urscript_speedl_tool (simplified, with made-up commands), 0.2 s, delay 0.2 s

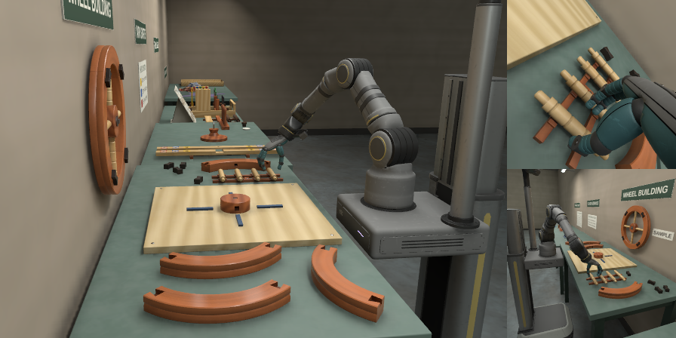R 70 416 1610, 0 100 0, -99 0 -14, 43, tips 13 12 104, 18 67 105, 4 67 105. Base. Camera 463, 0 26 97, 100 -1 0

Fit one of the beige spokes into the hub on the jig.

speedl(in_tool([-0.002, -0.003, 0.022, 0.00, 0.00, 0.00]), a=5)
rq_move(168)
set_thumb([0.000, 0.014, 0.000])
set_index([0.000, -0.020, 0.000])
set_middle([0.000, -0.018, 0.000])
set_base([0.000, 0.000, 0.00])
